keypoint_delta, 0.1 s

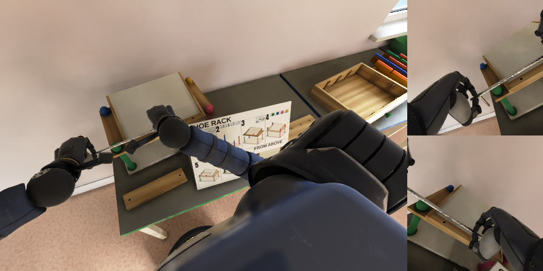R -153 501 364, -13 96 25, -46 -28 84, 0, tips 18 36 106, 19 54 108, 6 45 63, -10 43 56, -22 42 51. L -341 503 262, -6 95 30, 46 29 -84, 0, tips 18 -36 106, 19 -54 108, 7 -45 63, -10 -42 56, -22 -42 51. Base. Head -40 56. Camera 766, 0 83 55, 100 0 0

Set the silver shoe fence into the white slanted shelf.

R519480533498500501498500501t500506497i501495497m500500500r500500500l500500500 L518479533500500501500500501t501495498i501506497m500500500r500501501l500500500 B500500500
